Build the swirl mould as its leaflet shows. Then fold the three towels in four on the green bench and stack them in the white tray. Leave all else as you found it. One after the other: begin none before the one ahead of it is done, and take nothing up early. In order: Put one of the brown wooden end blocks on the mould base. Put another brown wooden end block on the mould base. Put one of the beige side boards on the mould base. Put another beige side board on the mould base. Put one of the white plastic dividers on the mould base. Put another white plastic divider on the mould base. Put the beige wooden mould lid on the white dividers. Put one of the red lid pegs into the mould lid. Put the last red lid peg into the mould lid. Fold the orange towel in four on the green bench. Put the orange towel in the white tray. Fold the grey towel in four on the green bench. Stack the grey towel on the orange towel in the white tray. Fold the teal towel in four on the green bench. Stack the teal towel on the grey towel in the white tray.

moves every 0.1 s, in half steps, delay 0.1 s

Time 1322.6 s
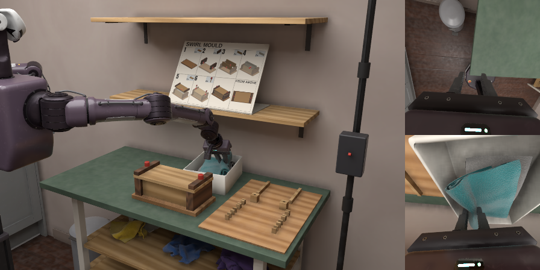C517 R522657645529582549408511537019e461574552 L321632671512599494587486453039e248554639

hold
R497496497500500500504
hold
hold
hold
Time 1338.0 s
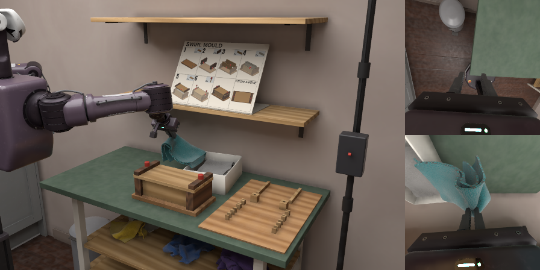C517 R464634665526573563407500538008e462565549 L320632671512599494587486453039e248554639

R485500504
R492498499
hold
hold
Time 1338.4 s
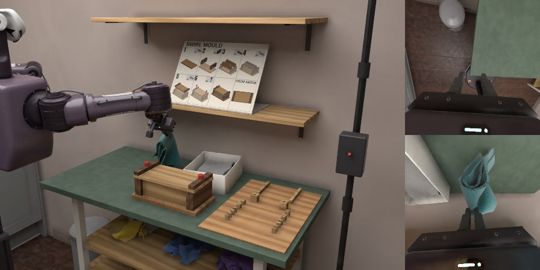C517 R461634667526573563407500538008e461565551 L320632671512599494587486453039e248554639

hold
hold
hold
R501500498
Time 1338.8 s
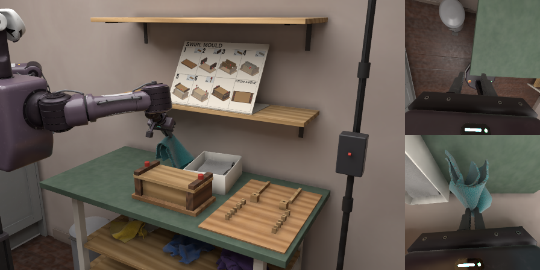C517 R461634667526573563407500538008e461565551 L320632671512599494587486453039e248554639

hold
hold
hold
hold
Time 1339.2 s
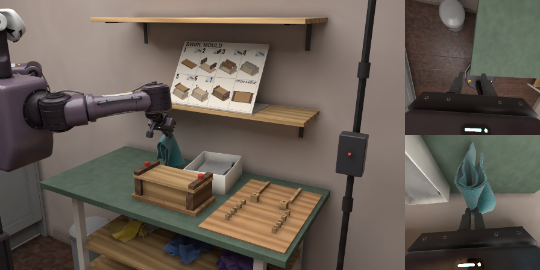C517 R461634667526573563407500538008e461565551 L320632671512599494587486453039e248554639

hold
hold
hold
hold
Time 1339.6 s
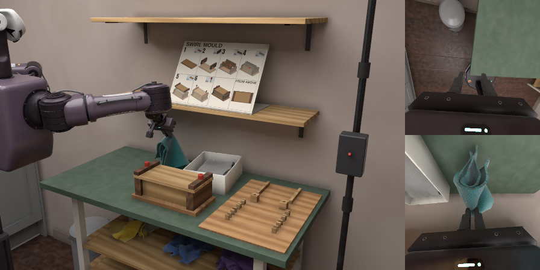C517 R461634667526573563407500538008e461565551 L320632671512599494587486453039e248554639

hold
hold
hold
hold
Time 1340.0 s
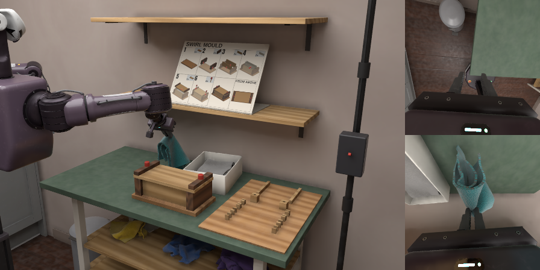C517 R461634667526573563407500538008e461565551 L320632671512599494587486453039e248554639

hold
hold
hold
hold
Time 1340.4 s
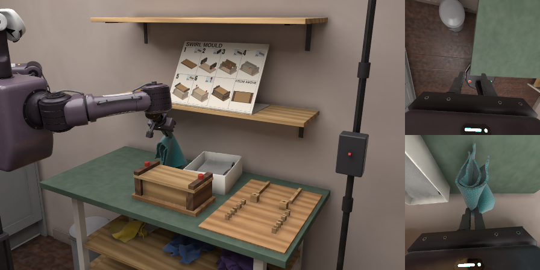C517 R461634667526573563407500538008e461565551 L320632671512599494587486453039e248554639

hold
hold
hold
hold
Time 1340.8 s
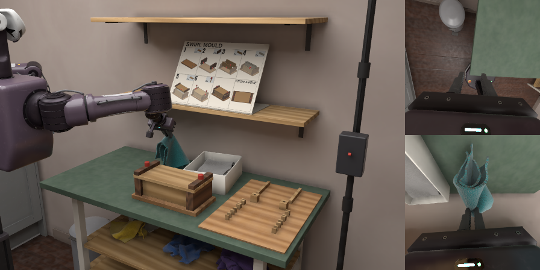C517 R461634667526573563407500538008e461565551 L320632671512599494587486453039e248554639

hold
hold
hold
hold
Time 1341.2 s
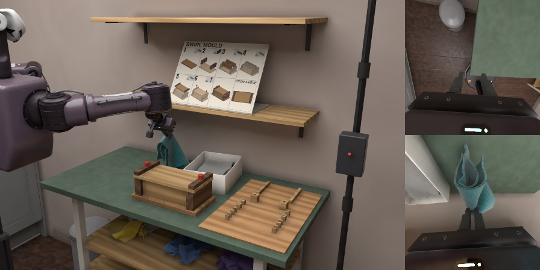C517 R461634667526573563407500538008e461565551 L320632671512599494587486453039e248554639

hold
hold
hold
hold
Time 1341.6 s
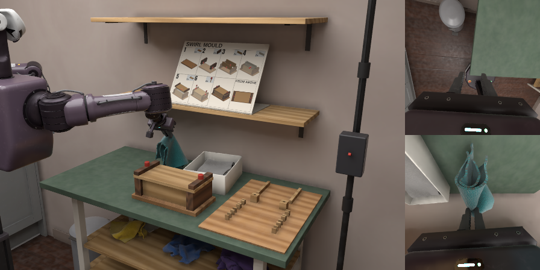C517 R461634667526573563407500538008e461565551 L320632671512599494587486453039e248554639

hold
hold
hold
hold
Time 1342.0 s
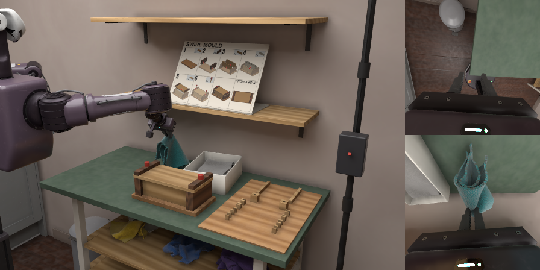C517 R461634667526573563407500538008e461565551 L320632671512599494587486453039e248554639

hold
hold
hold
hold
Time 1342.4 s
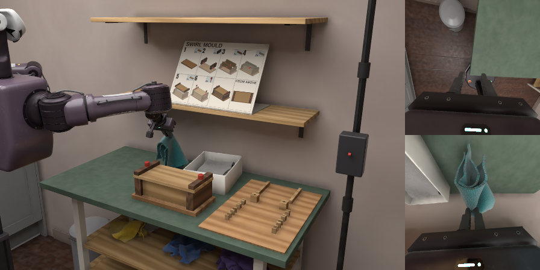C517 R461634667526573563407500538008e461565551 L320632671512599494587486453039e248554639

hold
hold
hold
hold
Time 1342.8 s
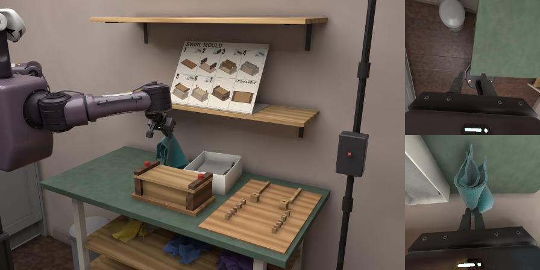C517 R461634667526573563407500538008e461565551 L320632671512599494587486453039e248554639

hold
hold
hold
hold
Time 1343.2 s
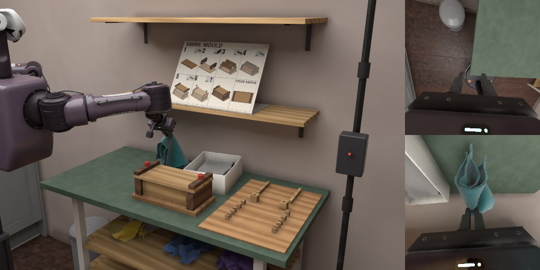C517 R461634667526573563407500538008e461565551 L320632671512599494587486453039e248554639

hold
hold
hold
hold
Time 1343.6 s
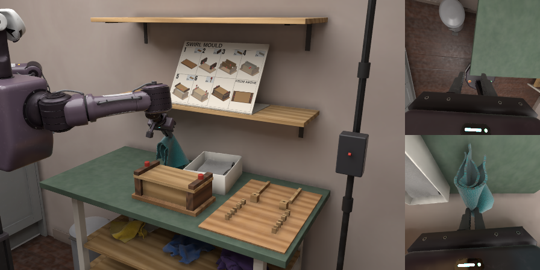C517 R461634667526573563407500538008e461565551 L320632671512599494587486453039e248554639

hold
hold
hold
R508502497
R517506496
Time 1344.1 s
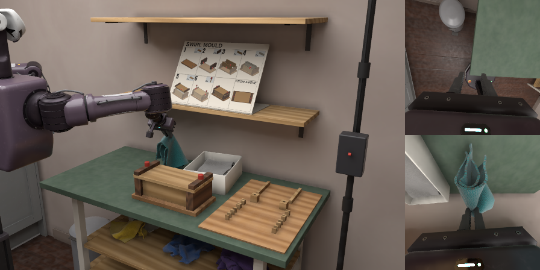C517 R461634667526573563407500538008e461565551 L320632671512599494587486453039e248554639

R524510495502500501500
R529510493
R534510493503500499500
R534510493
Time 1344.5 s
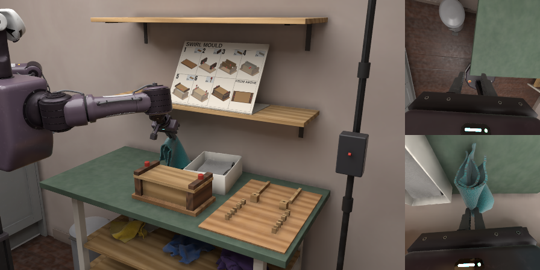C517 R466636666526573563407500538008e461567550 L320632671512599494587486453039e248554639

R531510489
R531508489e501500498
R532508488
R532504488
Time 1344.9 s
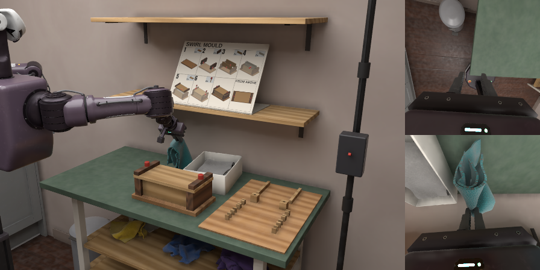C517 R473639665526573564407500538008e462568547 L321632671512599494587486453039e248554639

R531504485
R531502485
R531502483
R531502483499500502500
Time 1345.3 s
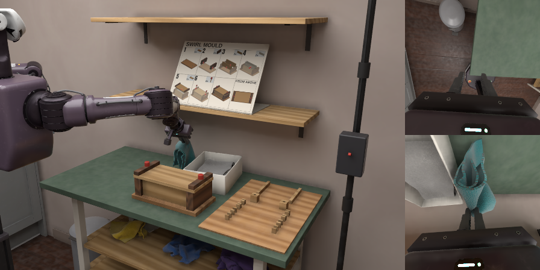C517 R481640662526573564407500538008e463568545 L321632671512599494587486453039e248554639

R530502482
R531502483
R530502482498500499500
R530504482496500498500e500496509
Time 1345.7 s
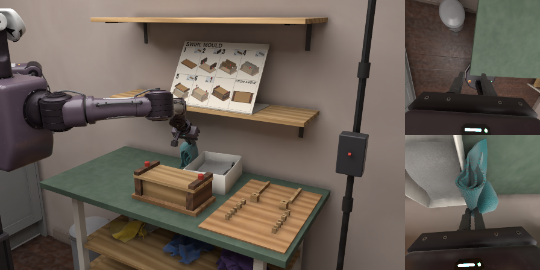C517 R488641659525573563407500538008e463569542 L321632671512599494587486453039e248554639

R530506482496500498500
R529506484496500498500
R530508482496500498500
R529508484496500498500
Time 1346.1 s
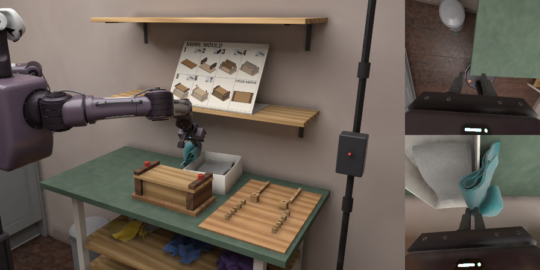C517 R494643656526574561407502537008e464568542 L321632671512599494587486453039e248554639

R531508485496500498500
R531508485496500498500
R529508484497500497500
R529508484496500498500
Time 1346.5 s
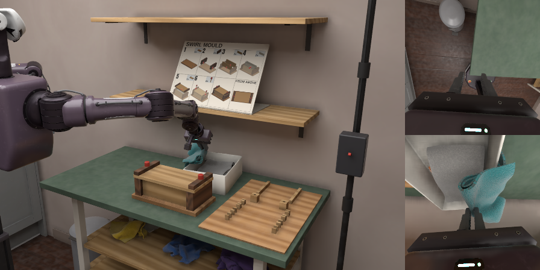C517 R501645653527576559407504537008e464569542 L321632671512599494587486453039e248554639

R528506486496502498500
R521504487496500498500
R516504489
R512502492499500497500
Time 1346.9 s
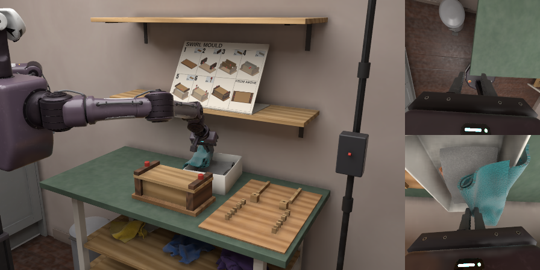C517 R508647650528578557407506537008e463570543 L321632671512599494587486453039e248554639

hold
hold
hold
hold
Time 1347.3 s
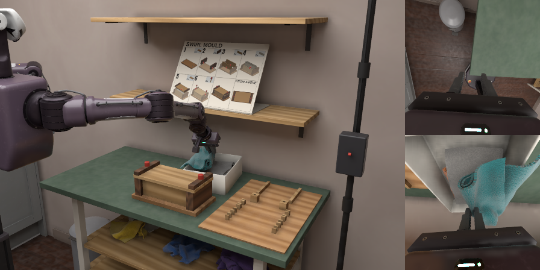C517 R510648650528578556407507537008e463570543 L321632671512599494587486453039e248554639

hold
hold
R498496499
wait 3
R502498495500502500500
R508498492498504499500
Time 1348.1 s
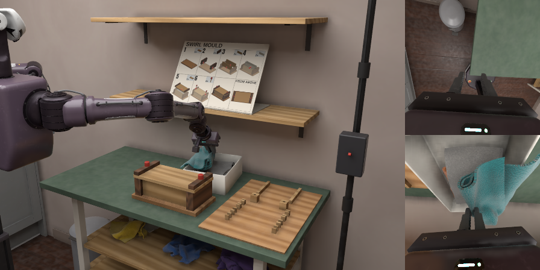C517 R510647650529578556407507537008e463570543 L321632671512599494587486453039e248554639

R516500489498506499500e496496514
R517500490499506497500
R517500490497506497500
R516500488497506497500
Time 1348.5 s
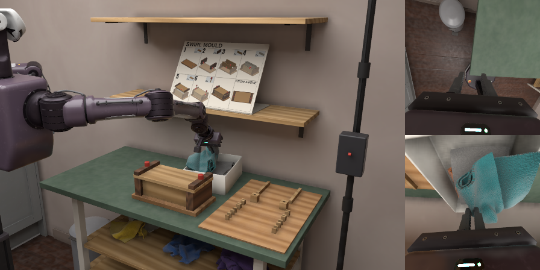C517 R513648648531578554409508540008e463569544 L321632671512599494587486453039e248554639

R518500488499508497500
R518500488499508497500
R517500490499506497500
R518500488501506498500
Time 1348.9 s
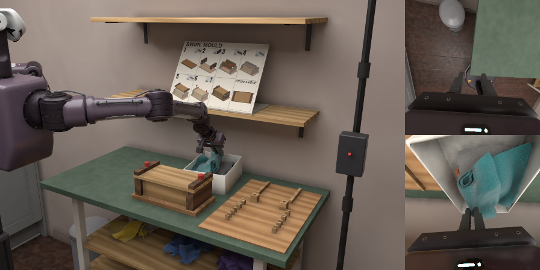C517 R517648646536578551411511545008e463570545 L321632671512599494587486453039e248554639

R516500489501506498500
R515500491500506500500
R511498494500504500500
R506498496
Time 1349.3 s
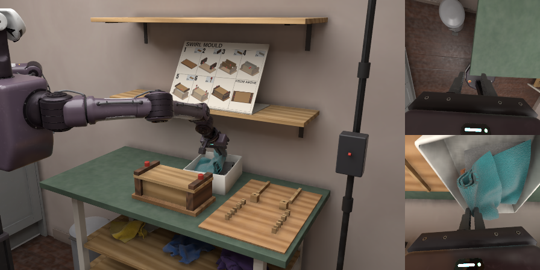C517 R522649645538578550414511549008e463571545 L321632671512599494587486453039e248554639

R502498496501502498500
hold
hold
hold
R499502497499500502500
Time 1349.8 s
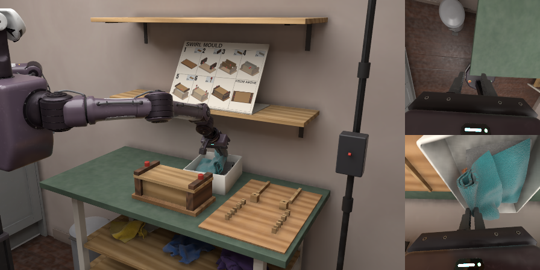C517 R522649644539578549414512550008e463571545 L321632671512599494587486453039e248554639

R499506497
R496510498498502504500
R496514498498502505500
R496516498498500505500
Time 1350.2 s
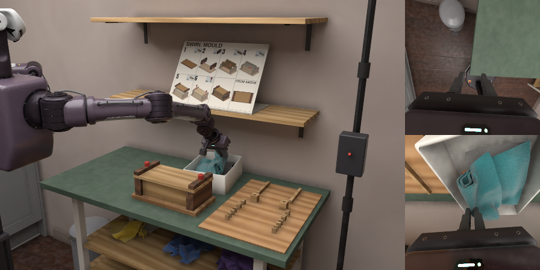C517 R522651644537579548414510550008e462572546 L321632671512599494587486453039e248554639

R496514498498500505500
R495514498499500506500
R492516499499500506500
R491514500499502506500
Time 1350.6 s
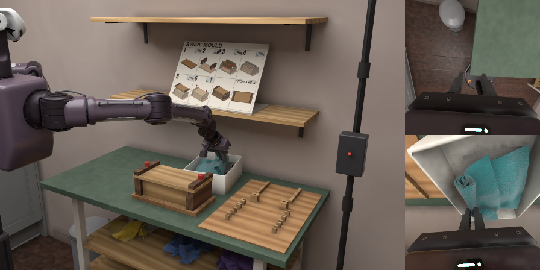C517 R522655644534581547413507550008e461573549 L321632671512599494587486453039e248554639

R490512502499502506500
R488510501499500506500
R489508500499500506500
R491504500500500504500
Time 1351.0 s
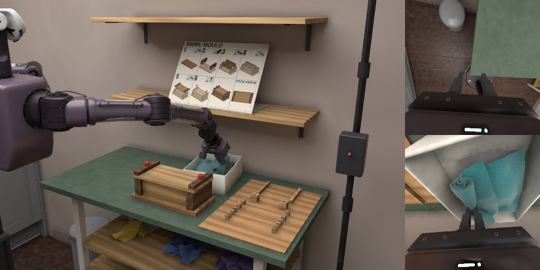C517 R520658645530583547413503550008e460575552 L321632671512599494587486453039e248554639

R492502499501500503500
R495500498
hold
hold
R498492499
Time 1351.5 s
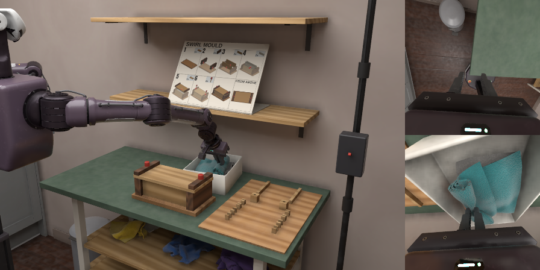C517 R519659646529584547413502550008e460576552 L321632671512599494587486453039e248554639

R498482499503500499500
R496474498506500496500
R497470497506500496500e504482486
R497468497506500496500e506482492
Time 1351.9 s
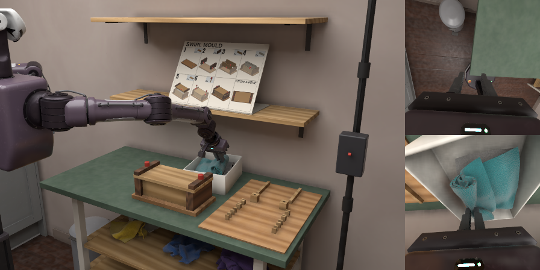C517 R519656646530582548413502550008e461574550 L321632671512599494587486453039e248554639

R499468497505500493500e505492489
R495470498506500496500e506494487
R492470499505498498500
R486472498504498500500
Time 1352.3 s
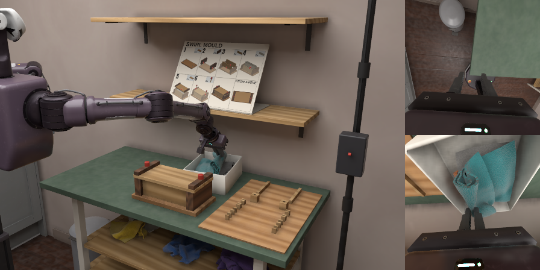C517 R519649646533579552413503550008e463571545 L321632671512599494587486453039e248554639

R481474498506500501500
R479476497506500501500
R477476498504498500500
R477476498504498500500
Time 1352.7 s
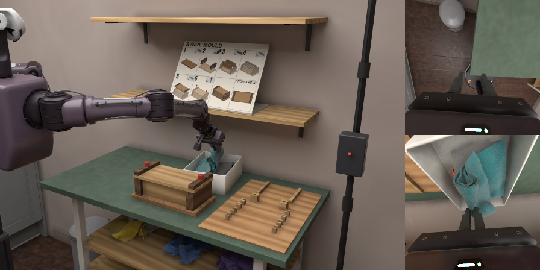C517 R515643646532577556413501549008e464569540 L321632671512599494587486453039e248554639

R476478500504498500500
R477480498504498500500
R474480500
R476480500503500499500
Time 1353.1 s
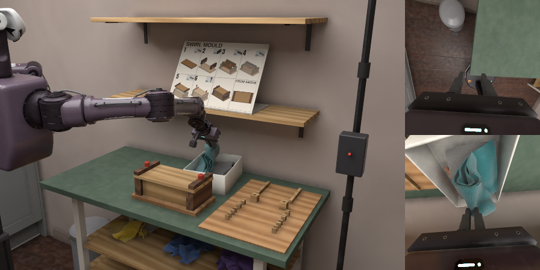C517 R510639646532575558412500548008e465568536 L321632671512599494587486453039e248554639

R475480502503498499500
R475484502503498499500
R478486501
R483490499
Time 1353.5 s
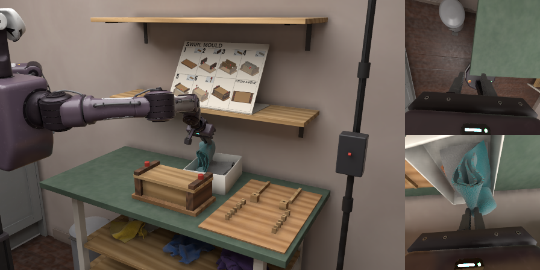C517 R505635647532574560412500547008e465567533 L321632671512599494587486453039e248554639

R489492500502498501500
R494496499
hold
hold
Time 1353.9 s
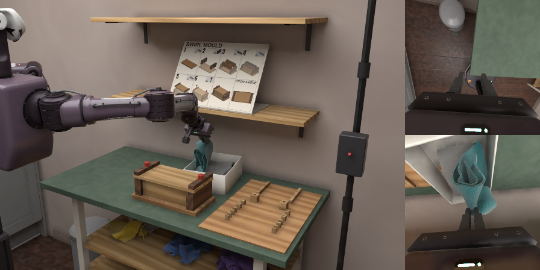C517 R503634647531573560411499547008e465567532 L321632671512599494587486453039e248554639

hold
hold
R499498497501500498500
hold
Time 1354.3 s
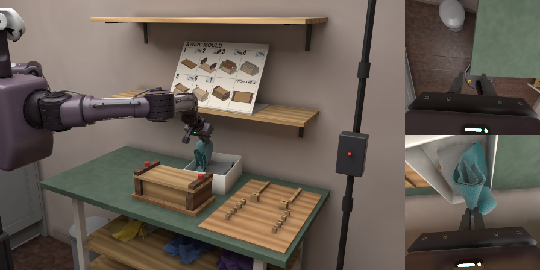C517 R503634647531573560411500547008e465567532 L321632671512599494587486453039e248554639

R497498497500500500500
hold
R496498500501500503500
R495502502502502505500
R495506502501502507500
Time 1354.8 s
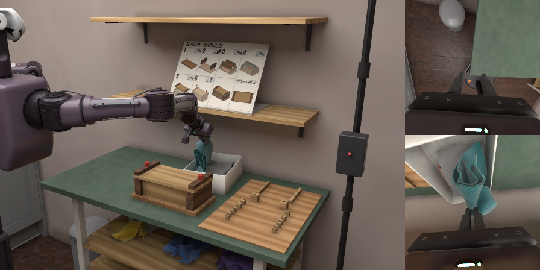C517 R503634647531573560412499547008e465567532 L321632671512599494587486453039e248554639

R494508504503502508500
R494508504504504511500
R494510504504504511500
R497512503504504511500
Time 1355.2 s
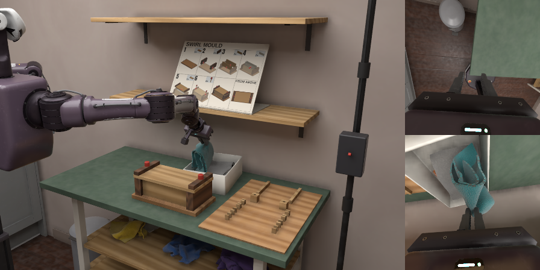C517 R502637648527574561413492549008e465568534 L321632671512599494587486453039e248554639

R499512502503504512500
R499512502504502511500
R502514501502502510500
R506514501499502506500
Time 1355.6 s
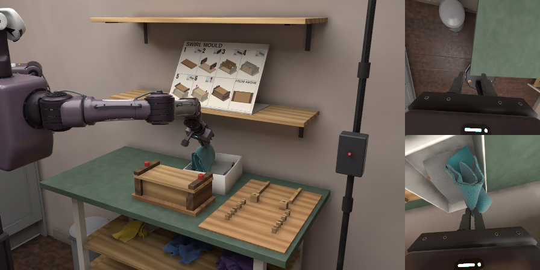C517 R501640649523575562415484550008e465570535 L321632671512599494587486453039e248554639

R507514499500502504500e497500521 Le507498503
R508514497500502504500
R510508498
R506508496499500502500
